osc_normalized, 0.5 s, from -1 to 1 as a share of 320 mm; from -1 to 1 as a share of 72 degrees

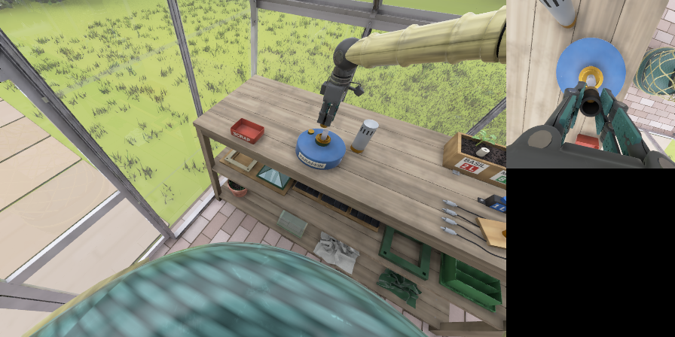R 819 40 191, 0 0 -100, -99 14 0, 28. Camera 118 30 680, 56 26 -78, 42 -91 0

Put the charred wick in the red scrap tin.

[-0.028, 0.386, -0.070, 0.000, 0.000, 0.000, 0.56]
